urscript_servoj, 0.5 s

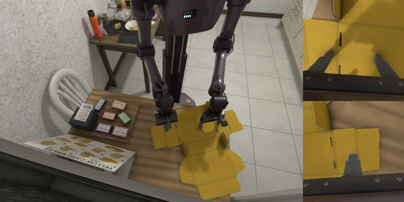R joints -6 1 -4 99 -4 -81 7, 458 -200 80, 20 1 -98, 2 -100 -1, 0. L joints 5 -2 -26 77 12 -77 16, 455 63 16, 10 0 -99, 2 -100 0, 100. Torso joints 908. Base. Camera 804 -309 906, -55 6 -83, 18 98 -5
servoj([-0.1073, 0.0207, -0.0620, 1.7229, -0.0710, -1.4112, 0.1147]) # right
rq_move(255) # right
servoj([0.0798, -0.0387, -0.4558, 1.3439, 0.2016, -1.3363, 0.2788]) # left
rq_move(24) # left
set_torso([0.908])
set_base([0.000, 0.000, 0.0000])

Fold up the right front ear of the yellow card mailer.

servoj([-0.3111, 0.0224, -0.0130, 1.7803, -0.0932, -1.3985, 0.0875]) # right
servoj([0.0853, -0.0413, -0.4593, 1.3050, 0.2029, -1.3038, 0.2844]) # left
rq_move(23) # left
set_torso([0.907])
set_base([0.000, 0.000, 0.0003])
